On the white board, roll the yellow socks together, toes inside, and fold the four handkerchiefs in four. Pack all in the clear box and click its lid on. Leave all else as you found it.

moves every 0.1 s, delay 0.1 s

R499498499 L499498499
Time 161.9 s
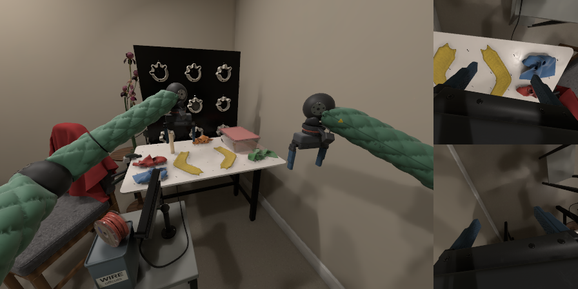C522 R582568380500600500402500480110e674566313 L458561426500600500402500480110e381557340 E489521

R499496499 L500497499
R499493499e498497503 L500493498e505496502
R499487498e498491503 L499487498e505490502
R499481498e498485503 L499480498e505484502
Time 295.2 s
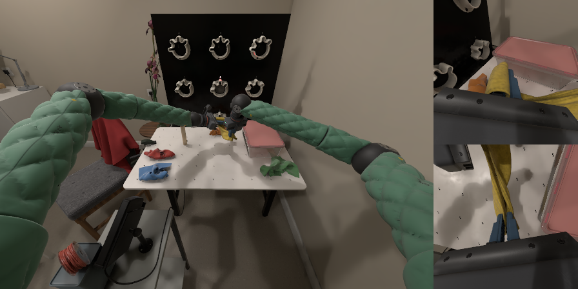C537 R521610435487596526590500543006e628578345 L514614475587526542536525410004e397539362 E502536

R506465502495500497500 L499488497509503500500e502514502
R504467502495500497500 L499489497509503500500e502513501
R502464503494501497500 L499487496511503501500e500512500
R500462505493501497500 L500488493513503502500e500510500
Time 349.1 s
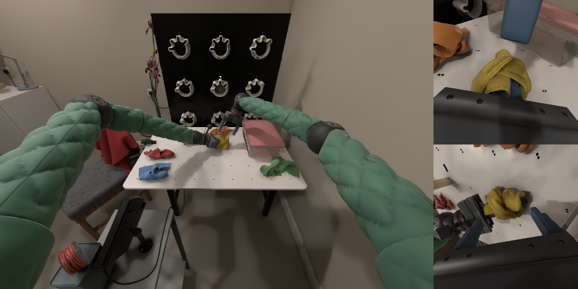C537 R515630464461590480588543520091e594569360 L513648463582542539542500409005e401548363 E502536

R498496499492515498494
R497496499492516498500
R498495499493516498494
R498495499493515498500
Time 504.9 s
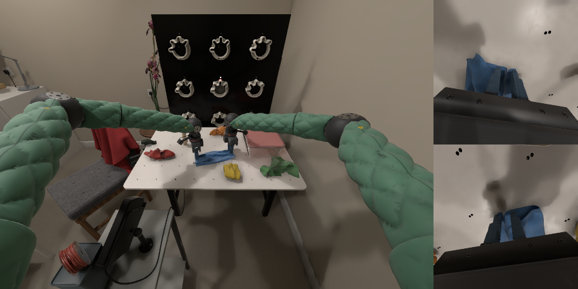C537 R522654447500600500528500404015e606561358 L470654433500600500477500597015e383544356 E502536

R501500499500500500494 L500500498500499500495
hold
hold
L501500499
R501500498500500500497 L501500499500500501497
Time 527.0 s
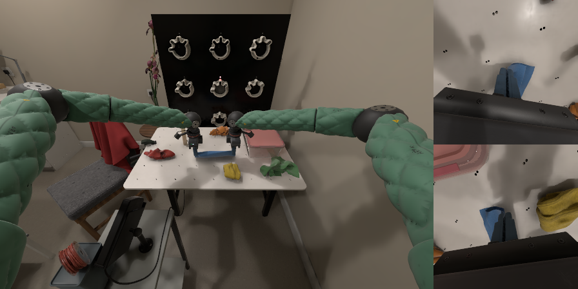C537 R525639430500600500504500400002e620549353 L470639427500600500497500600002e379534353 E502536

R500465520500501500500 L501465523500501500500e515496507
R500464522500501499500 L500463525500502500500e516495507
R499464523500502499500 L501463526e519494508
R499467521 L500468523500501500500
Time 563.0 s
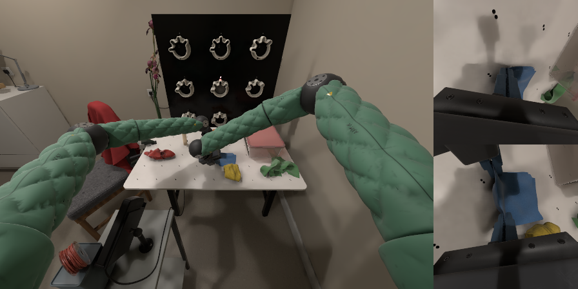C537 R503650419544579544588453496002e578534364 L504652442546588494588453496003e391570358 E502536

L501498499
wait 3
R501499499
R502499499
hold
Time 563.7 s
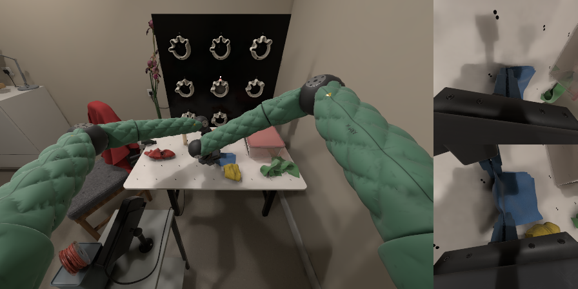C537 R503650419544578544588453496002e578534364 L504651442547588493588453496003e391570358 E502536

hold
hold
R500497499500500500514 L500497499500500500514
R498496500500500500530 L498496499500500500529
R496494500 L496494499
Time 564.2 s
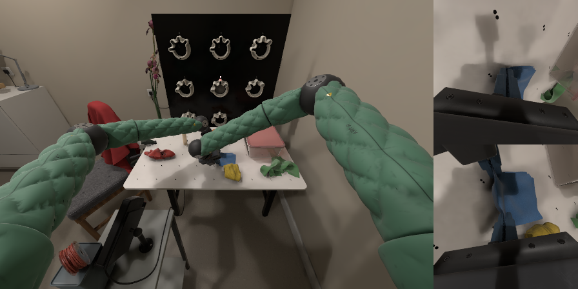C537 R502650419544579544588453496022e578533364 L503651442547588493588453496016e391570358 E502536

R494493499 L494492499
R491491499500500501500 L491491499500500501500
R487490500500500502500 L487490500500500502500
R484488500500500503500 L484489500500500503500
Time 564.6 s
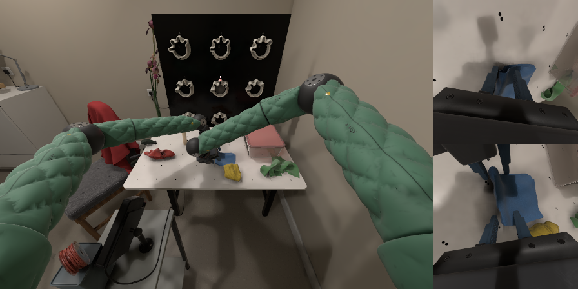C537 R499647419543579543589454496032e576533364 L499648442546589493589454496032e388568357 E502536

R482487499500500503500 L483486500501500503500
R481480497501500506500 L481480502501500507500
R480474495501500510500 L480474505501500510500
R483472494501500513500e512495498 L483471506500500512500
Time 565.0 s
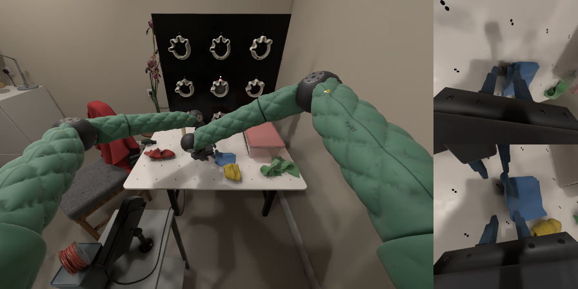C537 R491640418536582544592461496032e577530363 L492641443538592494592462496032e385561356 E502536

R486477494500500512500 L487476505500500512500
R492485496500500508500 L493484503500500508500
L497494501
L499500500500500501500
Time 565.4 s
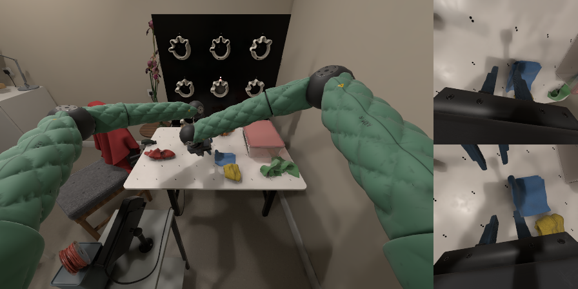C537 R486634417527586544596472496032e580528363 L487635445528596494596472496032e386554358 E502536

hold
R501499499500501500503 L500497498500499501503
R500498498500506502500 L496493496500493502500e504496502
R498498497499511505506 L489488495499486503506
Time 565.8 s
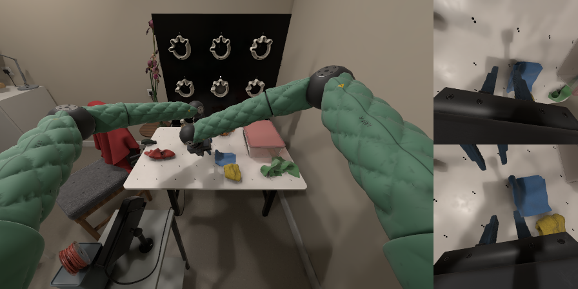C537 R486634417527586542596474491038e580528363 L486634445526596496596474502038e386553357 E502536

R495497497498514506500 L479481494498482504500
R493497497498515506500 L470476492498481504503
R490497497498515506500 L464473491498482504500
R489496498499515506506 L459474489498482504503
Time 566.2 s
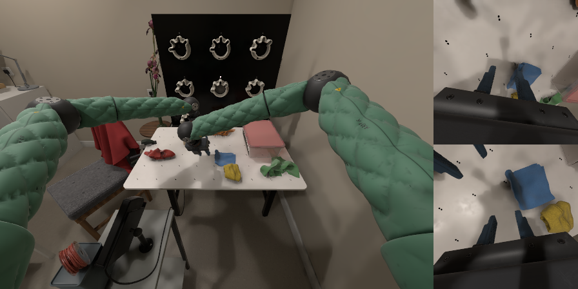C537 R483633416528590534594482471044e579532363 L473625442522598499594479528044e377545353 E502536

R488496498499515506500 L460478490498482504500
R489497497498515506500 L463484491498482504500
R490497497498516507500 L465492493498483504500
R491496498498517507500 L465497494498485503500e487496491
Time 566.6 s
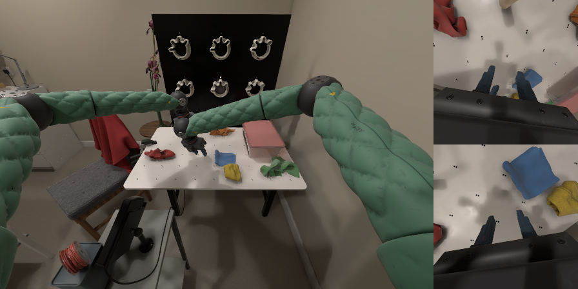C537 R478633416526593526587489451044e577536364 L458620439517599502585485551044e366539346 E502536

R489496498498517507500 L464500494498486503500
R487496498498517507500e489512502 L463500494498486503500
R486496497498517507500 L460500494499486504500
R486495497498517507500 L460500494499487503500
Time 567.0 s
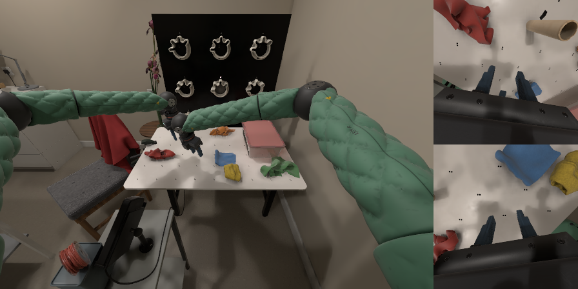C537 R474632415523596518575494434044e575538365 L445621437513599502575489565044e358537340 E502536

R486496497498518507500 L460502495498486503500
R486495498498518507500 L461502496498486503500
R486496498498517507500 L463502496499486504500
R487496498498517507500 L464501495499486504500
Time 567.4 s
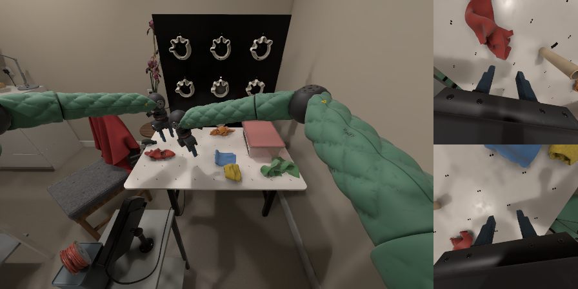C537 R468631415517598510557498418044e573542365 L428623435508600502561493579044e351537333 E502536

R488495498498517507500 L468501495498487503500e495503496
R489495498498517508500 L470501496498486503500e497500497
R490496498498517508500 L475500497499486503500
R492498498498517507500 L480500497499486503500
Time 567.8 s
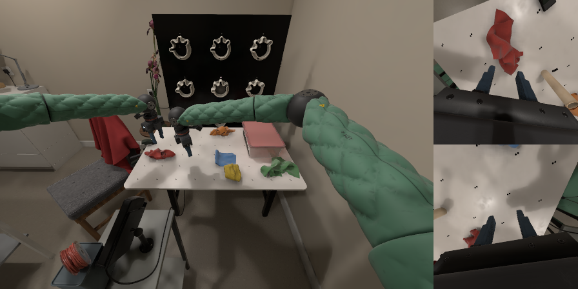C537 R463630414508600504535500406044e573545366 L416624434504600501545497589044e347535329 E502536

R494497499498518507500 L485500498499486503500
R496498499498516507500 L491499498499488503500
R499498499499511505500 L496498499499492502500
hold
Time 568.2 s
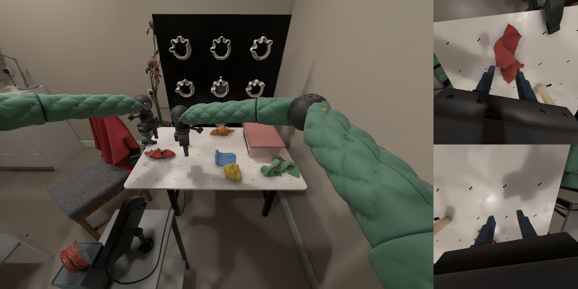C537 R461629414500600500515500401044e575548365 L411624434501600500530500596044e346535328 E502536

hold
hold
hold
hold
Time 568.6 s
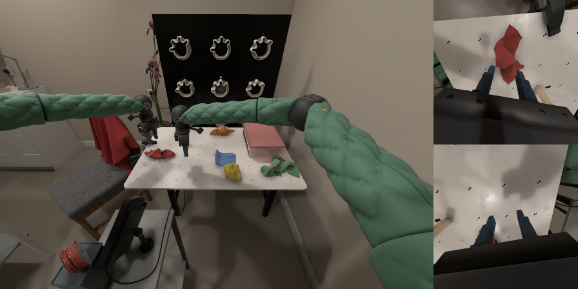C537 R460629414500600500514500401044e575548365 L411624434500600500529500596044e346535329 E502536

hold
L502497499
hold
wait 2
L493506501500493501500
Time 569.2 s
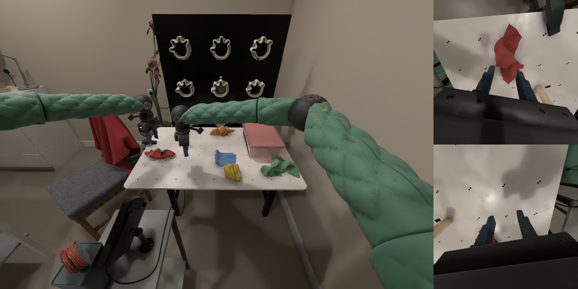C537 R460629414500600500514500401044e575548365 L411624434500600500529500596044e346535329 E502536

L483514505500487501500
L472525509500483500500
R500499499 L467532511500483500503
L470536509500483500500
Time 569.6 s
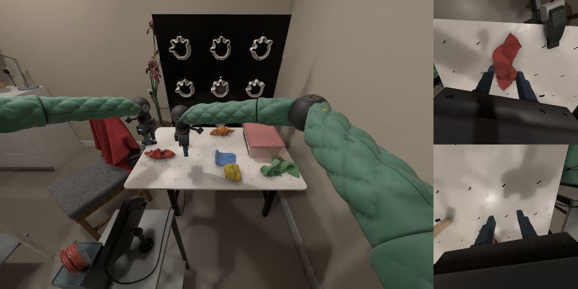C537 R460629414500600500514500401044e575548366 L403632437500600500512500599044e346540329 E502536

L479533507500485500500e509520510
L489528503501491500500e510516511
L497525500
L500519499
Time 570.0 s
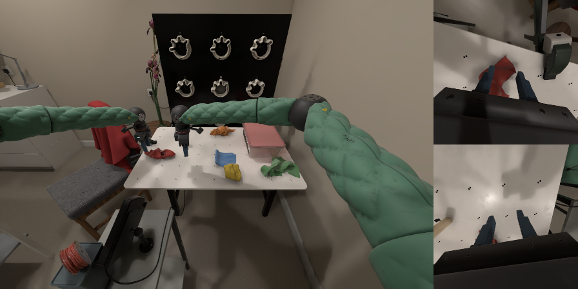C537 R460629414500600500514500401044e576548365 L395645439501600500495500600047e347544330 E502536

L500518499
L500513499
L501509499500500500497
L501504499500499500509
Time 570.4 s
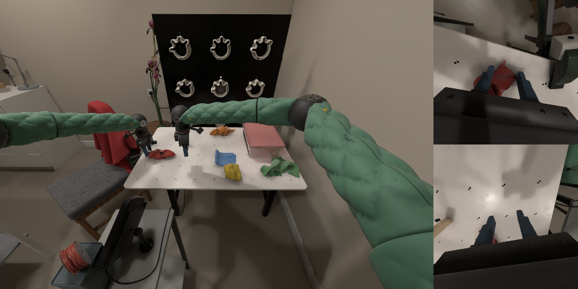C537 R460629414500600500514500401044e575548365 L395653440500600500495500600047e348548331 E502536

L501502498
hold
R501498499
L501500499500500501494
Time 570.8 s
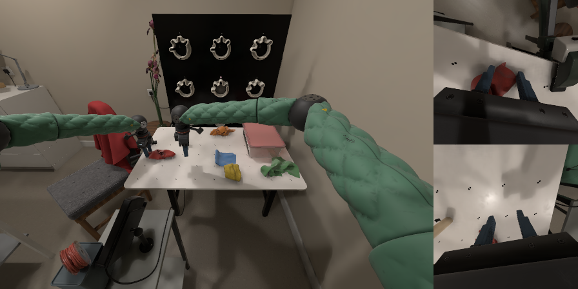C537 R460629414500600500514500401044e575548366 L395654440501600500494500600046e348548331 E502536

hold
hold
hold
L500500499500501500494
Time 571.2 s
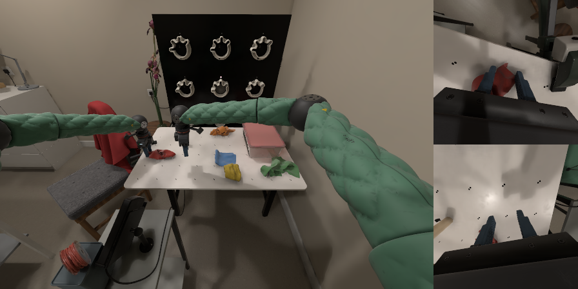C537 R460629414500600500514500401044e575548366 L395654440500600500494500600034e348548332 E502536

hold
hold
hold
L501500498500500500494
hold
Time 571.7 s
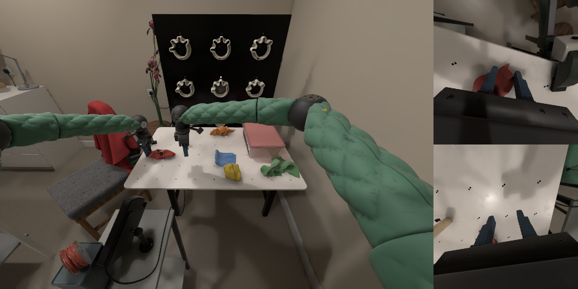C537 R460629414500600500514500401044e575548366 L395654440500600500495500600028e348548332 E502536

hold
hold
L500500499501500501494
hold
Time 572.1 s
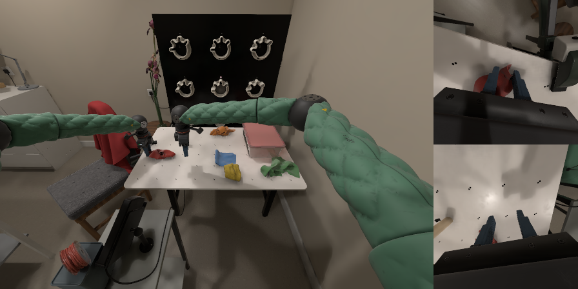C537 R460629414500600500514500401044e575548366 L395654440500600500495500600022e348548332 E502536

hold
hold
L501500498500500500494
hold
hold
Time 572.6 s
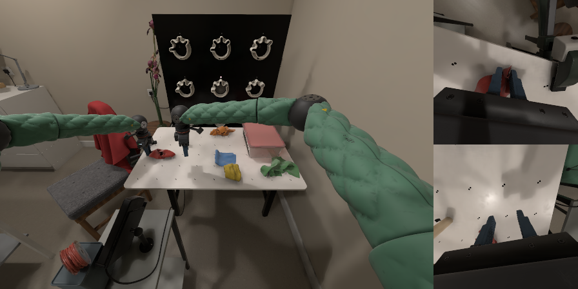C537 R460629414500600500514500401044e575548366 L395654440500600500495500600016e348548332 E502536

hold
L500500499500500500494
hold
hold
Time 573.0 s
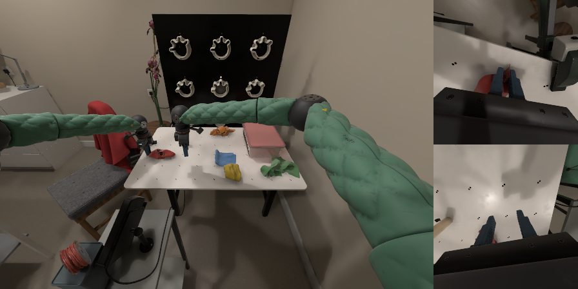C537 R460629414500600500514500401044e575548366 L395654440500600500495500600012e348548332 E502536

hold
L501501498500499501496
hold
L501501499500500500497
hold
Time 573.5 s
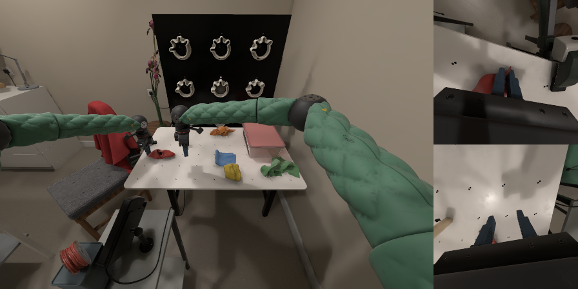C537 R460629414500600500514500401044e575548366 L395654440500600500494500600003e348548332 E502536

hold
hold
L500500498500500501497
L500499498
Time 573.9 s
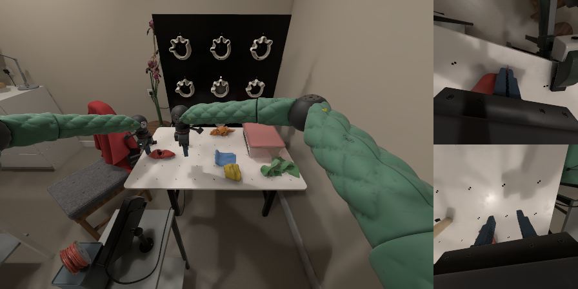C537 R460629414500600500514500401044e575548366 L395654440500600500494500600002e348548332 E502536

hold
L500499498500500500504
hold
hold
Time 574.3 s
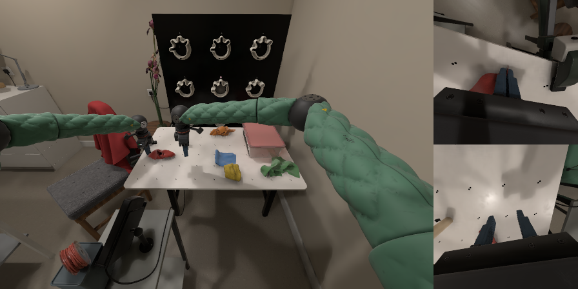C537 R460629414500600500514500401044e575548366 L395654440500600500494500600003e348548331 E502536

hold
L501499499
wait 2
L502491498
L504482497
L506469497
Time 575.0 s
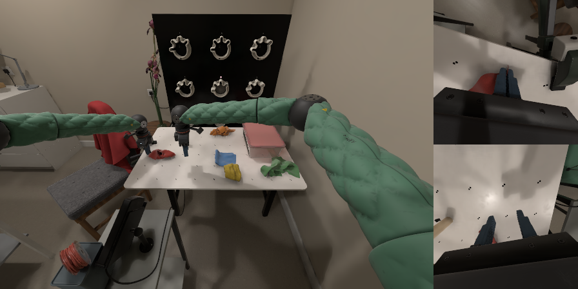C537 R460629414500600500514500401044e575548365 L396651439500600500494500600003e347547331 E502536

L509459496
L511452495e503485502
L512452494e504482502
L514452494500501500500
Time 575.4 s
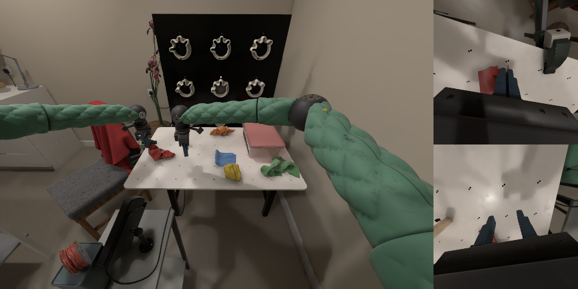C537 R460629414500600500514500401044e576548365 L399634438500600500494500600003e345539328 E502536

L516454493
L518453492499502500500
L520451490
L521450489500502500500
